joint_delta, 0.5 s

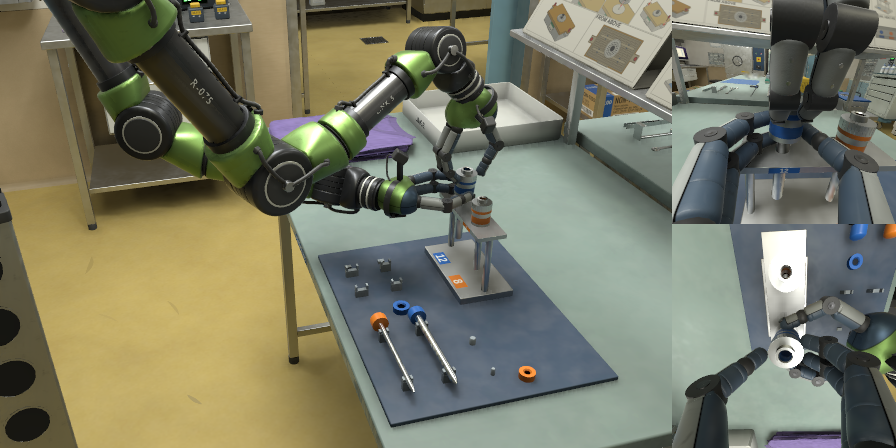R joints -7 25 91 -13 -78 -161, 669 -179 201, 1 0 -100, -97 24 -1, 37, tips 0 -27 144, 12 26 146, -12 28 147. L joints -32 17 60 112 -33 -25, 662 -175 162, 93 -37 -1, -37 -93 0, 24, tips 0 25 145, 12 -21 146, -12 -11 146. Torso joints 739. Base. Camera -81 -1025 735, 43 75 -50, 86 -51 -2

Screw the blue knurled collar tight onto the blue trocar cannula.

R501504495490491520494t500503501i500500501m500494500 L500500501500500500485t500486496i500513496m500512495 B500500500
